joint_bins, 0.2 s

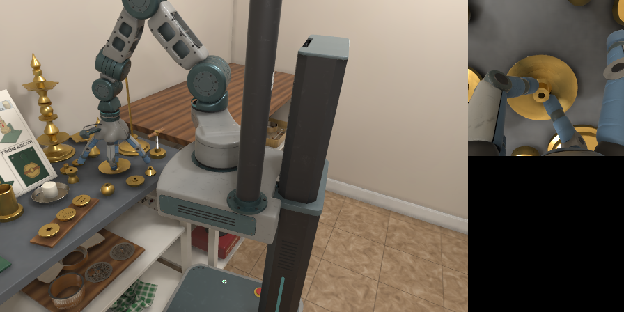R joints 58 -68 34 125 0 19 72, 468 -81 -11, 3 1 -100, 47 -88 0, 15, tips 0 -27 157, 107 0 151, 0 7 157, -107 0 151. Torso joints 595. Base. Camera -184 729 579, 24 -84 -49, -95 -30 6

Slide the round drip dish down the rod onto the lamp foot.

128 128 115 131 128 139 128 0 128 128 128 125 128 129 128 128 128 131 128 129 128 128 128 128
